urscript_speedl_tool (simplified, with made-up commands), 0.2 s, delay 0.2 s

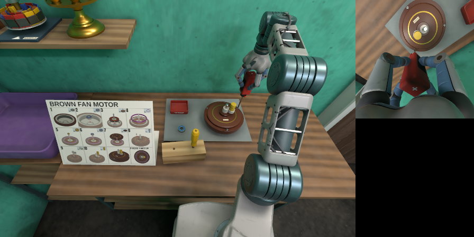R 325 506 622, 0 100 1, -9 -1 100, 34, tips 0 -26 156, 27 0 157, 0 27 157, -27 0 156. Base. Head 9 51. Camera 1556, 0 78 63, 100 0 0

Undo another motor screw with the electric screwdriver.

speedl(in_tool([0.053, 0.003, -0.084, 0.00, 0.00, 0.00]), a=5)
rq_move(224)
set_thumb([0.000, 0.000, 0.000])
set_index([0.000, 0.000, 0.000])
set_middle([0.000, 0.000, 0.000])
set_ring([0.000, 0.000, 0.000])
set_base([0.000, 0.000, 0.00])
set_head([0.00, 0.00])
